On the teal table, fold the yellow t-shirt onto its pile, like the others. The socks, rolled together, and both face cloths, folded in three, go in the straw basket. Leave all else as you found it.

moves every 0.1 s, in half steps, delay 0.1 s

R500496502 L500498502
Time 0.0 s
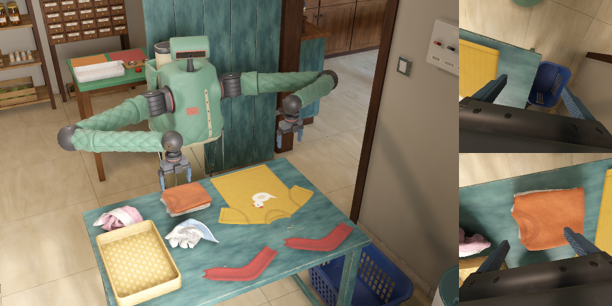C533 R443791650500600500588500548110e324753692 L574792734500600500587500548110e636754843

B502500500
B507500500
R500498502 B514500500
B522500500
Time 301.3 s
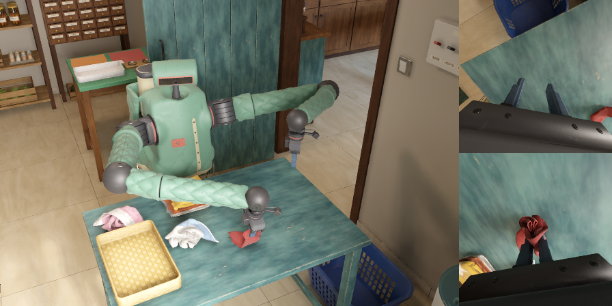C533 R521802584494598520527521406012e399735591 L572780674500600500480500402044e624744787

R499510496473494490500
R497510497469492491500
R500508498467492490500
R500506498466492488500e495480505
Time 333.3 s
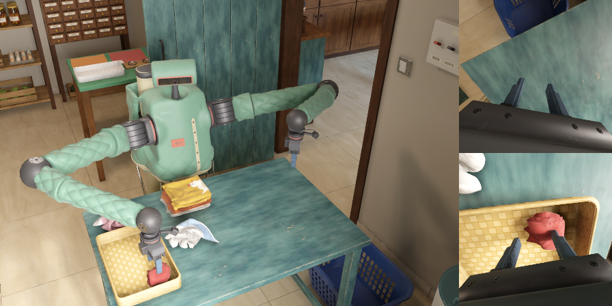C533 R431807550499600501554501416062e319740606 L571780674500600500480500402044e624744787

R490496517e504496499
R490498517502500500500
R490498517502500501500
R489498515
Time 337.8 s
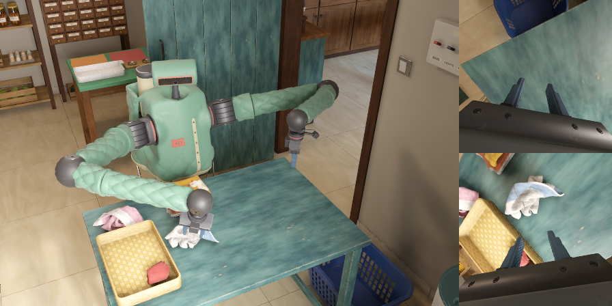C533 R468784566482593533598520495049e357730594 L572780674500600500480500402044e624744788

R545508522517470494497
R540508521517472494500
R536512522517474494500e559520488
R535518526517474494500
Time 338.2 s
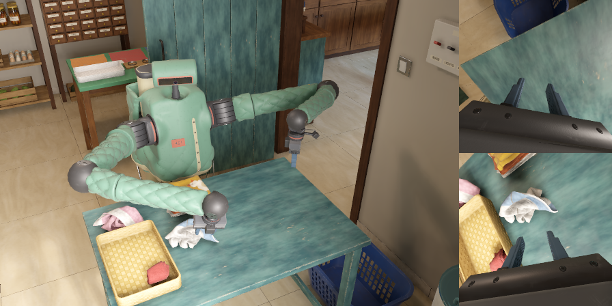C533 R478787571478588541597515521046e370735591 L572781674500600500480500402044e624744788

R537526532518472491500
R531536534518474491500
R527538535517476492500e548522492
R521540534515480492500e543502498
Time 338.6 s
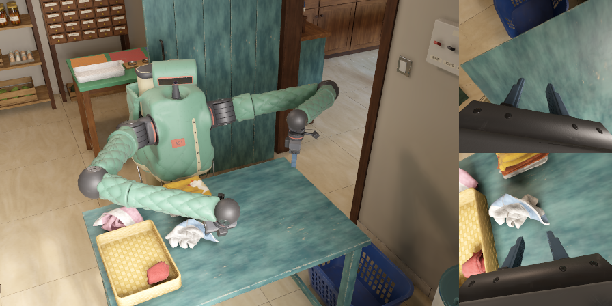C533 R485793577475585547592507538046e377739589 L572781674500600500480500402044e624744787

R516538533513484493500e536512495
R507538527507490496500e521524495
R497538523e511524495
R493536522
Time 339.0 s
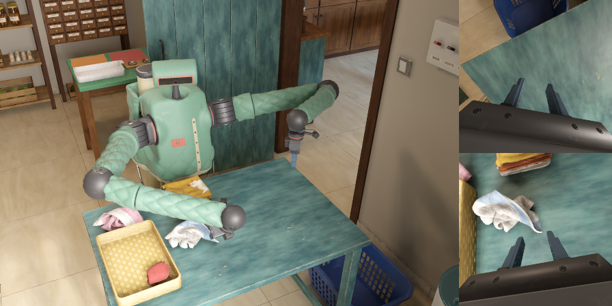C533 R488801583472582550588500548046e381741589 L572781674500600500480500402044e624744788

R489532523
R489532521
R489530521
R491526521
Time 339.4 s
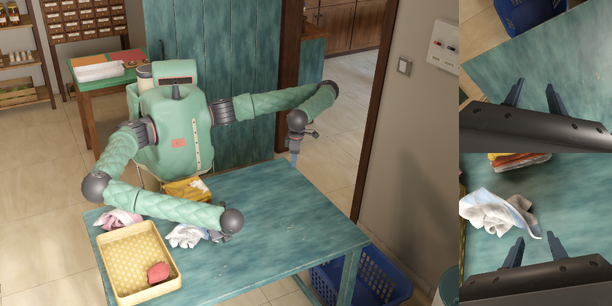C533 R486810588472582550588500547046e379745588 L572780674500600500480500402044e624744788

R490522519
R490518517
R489514513
R492510510e506506499
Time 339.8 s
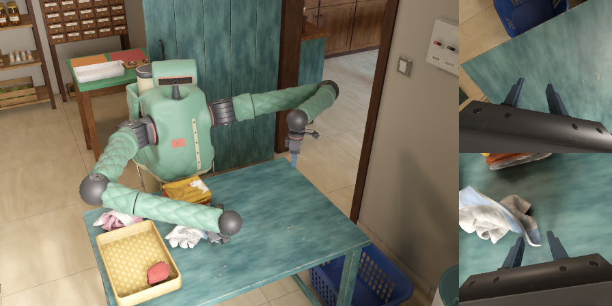C533 R485814591472582550588500548046e377747588 L572780674500600500480500402044e624744788

R494506508
R497500505
hold
hold
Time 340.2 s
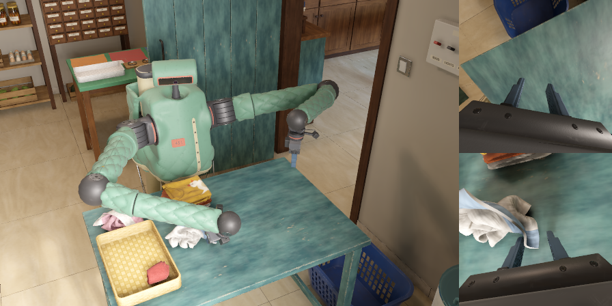C533 R484815592472582550588500547046e377747588 L572780674500600500480500402044e624744788

hold
hold
hold
R496498501
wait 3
R498496500
hold
R498496500500500498490
R496498501
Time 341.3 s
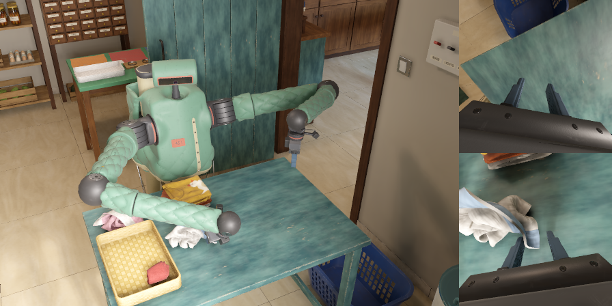C533 R484815592473582550588500547044e376747588 L572780674500600500480500402044e624744787

R496498499500500500482
R494498499
R494498499500500500490
R494498499
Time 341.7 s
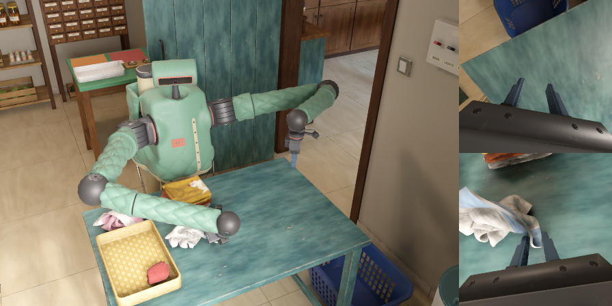C533 R483816592473582550588500547016e376747588 L572781674500600500480500402044e624744787

R496498499500500500492
R496496499
R496498499500500500495
R494498499
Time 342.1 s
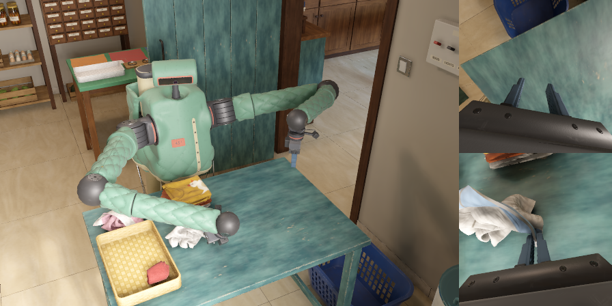C533 R483815591473582550588500547003e375747588 L572780674500600500480500402044e624744787

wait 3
R498498500
hold
hold
R498494500 L496496501500500502500
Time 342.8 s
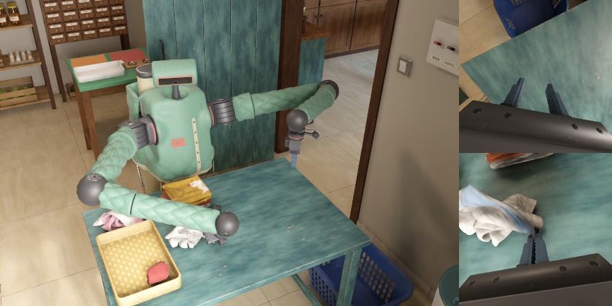C533 R483815591473582551588500547003e375747588 L572780674500600500480500402044e624744787

R496490501 L496494499499498502500
R496486501498500499500 L498492499497498505500
R497482503495500497500 L498492499497498505500
R499476502495502497500 L497492497497496505500
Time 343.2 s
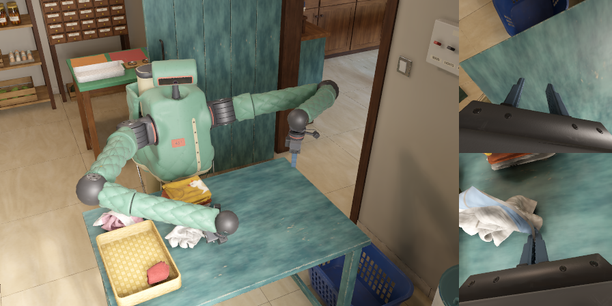C533 R482814591473583550588500547003e374746588 L572780674497600499481498402044e624744788

R496472501494504499500 L497492497496496507500
R494466501494504499500e503482503 L497490495496494509500
R495462503491504498500e497478505 L497488495495494512503
R494454501489506498500e495476505 L496488493495494512500
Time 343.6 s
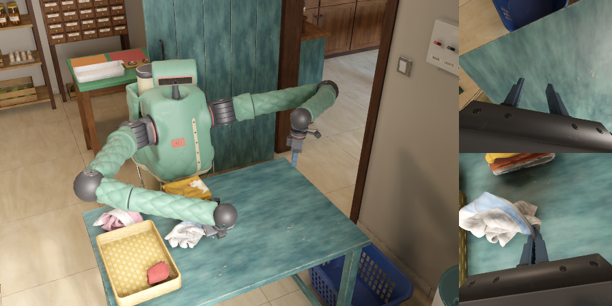C533 R482808591475585546589501545003e373743589 L571779673492600496485495401044e624745789

R494450501487508499500e493476506 L496488493493494512500
R495446503485510499500e494470508 L494488491493492514500
R495444503485512498500e490470509 L496488491494492516500
R495442503485512498500e490466511 L496488491494492516500
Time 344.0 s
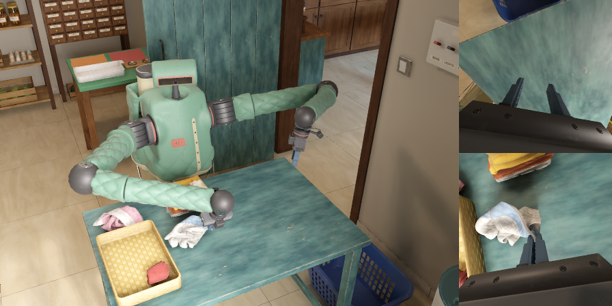C533 R481798592479589539592505539003e369736591 L571777671482598491491489401047e624747792

R493440504483512498500 L496488491494492516500
R491434504481516498500 L496488491494490516500
R489430505479518499500 L494488491494490516503
R489426505477522497500e484452518 L493488489494492516500
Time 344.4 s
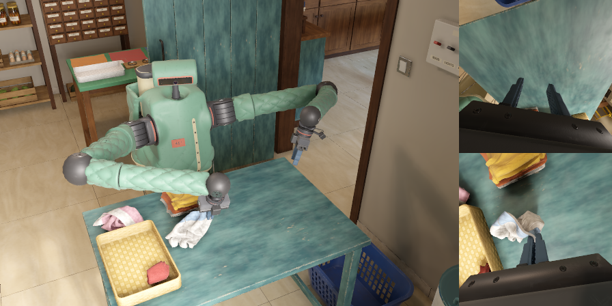C533 R480785592483594530595508529003e364728594 L571775669472595485499484401047e624749794

R489422507475524498500e485446522 L493488487494492518500
R489420505473524498500e485450522 L495488489496492517500
R489420505472526496500e487452524 L495490489496492517500
R489422505474528496500e487452524 L495490487496492517500
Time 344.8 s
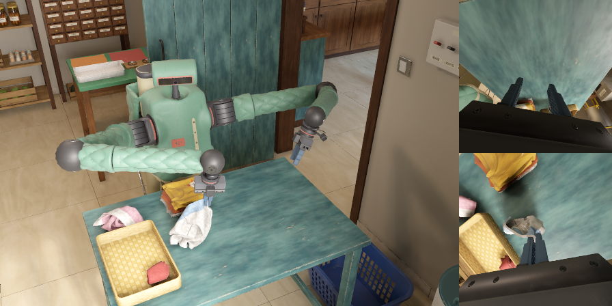C533 R479770593489598514599510511003e359717599 L570773666462590480506481402050e624751796

R489420505474528496500e490452525 L493490487494490518500
R493424504476526494500e496456524 L495490489494490518500
R497422505478528493500e497458523 L495492489496492517503
R502420508477528491500e504456524 L495492487496492517500
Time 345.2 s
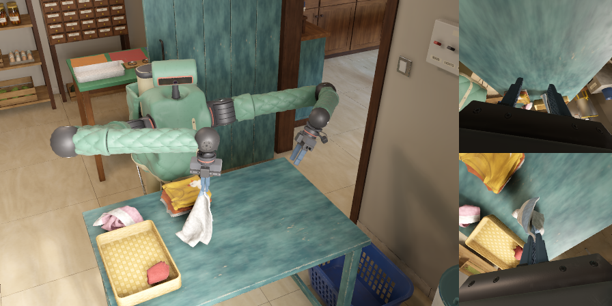C533 R477752594494600496599505487003e354703606 L569772663451583473517479404050e624753798

R509420510477528491500e511452526 L493492487496492517500
R514416513475530490500 L493492487497492519500
R518414516477532489500 L493492487498492519500
R523414517476532487500 L494492485498492519500
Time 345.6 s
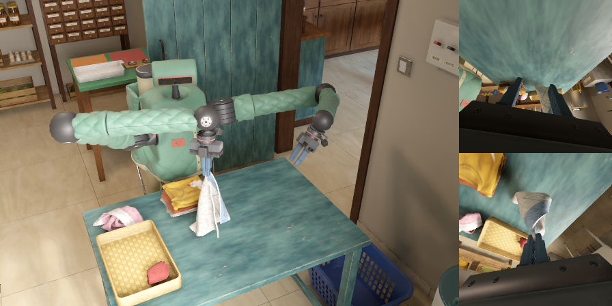C533 R480737596498598482595496469003e354695611 L569771661443576469524479405053e624754799

R527418518478530487500e532446531 L494492485497492519500
R530424520480530486500 L492492485497494519503
R532428521480528486500 L492492485499494521500
R530438521482526486500 L492492483499492521500e502504489
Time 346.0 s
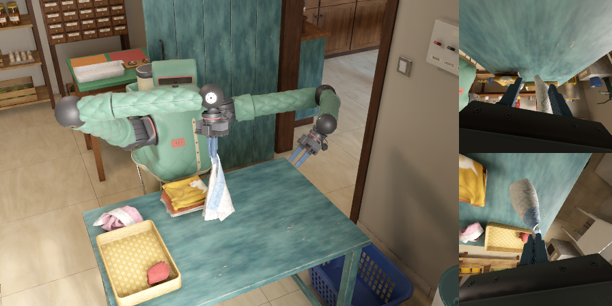C533 R486721600501594467585481450003e358684618 L568770657434567465531481407056e624756799

R530446521485524487500 L492492483498492519500
R530452521486522487500 L492492485498494519500
R532456523486522487500e543466524 L492494485499494521500
R537456524488520486500e548466527 L492494483499494521500
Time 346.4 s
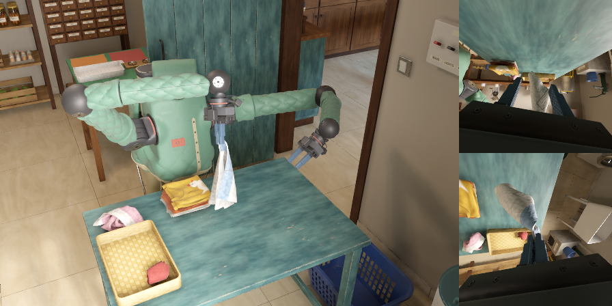C533 R493710604503590457573468439003e364676624 L567769654427556461538486409056e625757799

R539460525489518488500e549468525 L492492483499494521503
R542462527489518488500 L492494483499494521500
R542466527491518488500 L492494483500496518500
R542470529491516488500 L492496485500496516500
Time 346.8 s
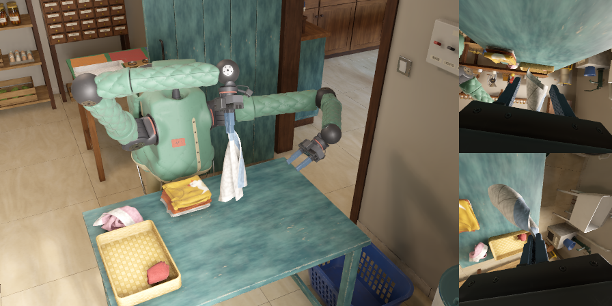C533 R502703610504586449561458433003e372668631 L566768650421545457544492411059e625760798

R540474527491514490500 L491496488499496515500
R537480526494512491500 L493494489499496515500
R532484523496510493500e547486517 L494494491501498512500
R527488518496508493500 L494496491500498510500
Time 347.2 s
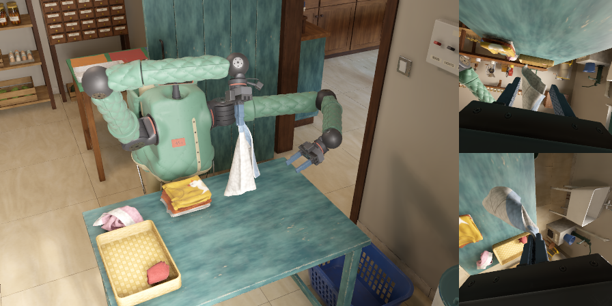C533 R511698615505583445551450430003e381663635 L565768648418536456547497412059e625762797

R522490515497506495500 L494496491500498508500
R515494513499504496500 L495496495499498506500
R511494510 L495496497501500504500
R503496505500502498500 L496496499500500502500
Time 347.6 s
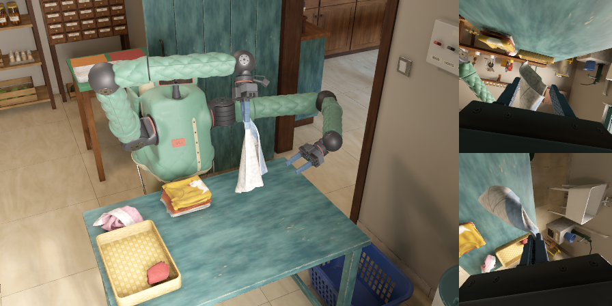C533 R516697618505582443547448429003e387661639 L564768646417531455548500412059e625763796

hold
hold
hold
hold
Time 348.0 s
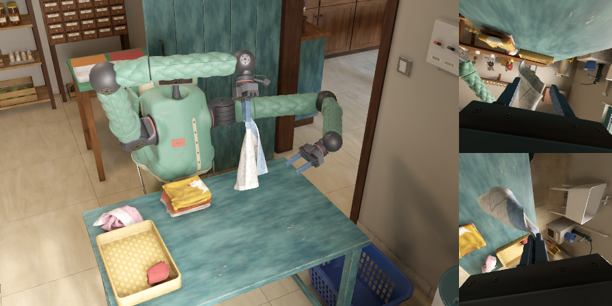C533 R517697618505582443546448428003e387661639 L564768646416531455548500412059e625763796

hold
hold
hold
hold
